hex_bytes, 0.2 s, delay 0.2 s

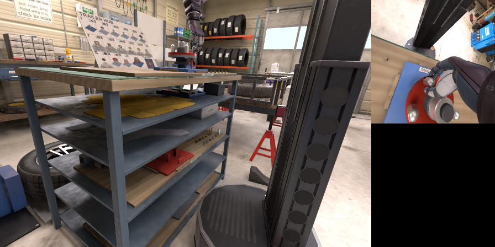R 39 -93 925, -21 93 31, 52 38 -77, 27, tips 12 19 104, 20 59 105, 5 59 105, -8 34 54, -18 33 49. Base. Camera 891, 2 30 95, 100 -5 0

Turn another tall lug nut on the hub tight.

80C7F980080D626351C448027DB80C8007FA80C8007F4802800800800800800800800800800
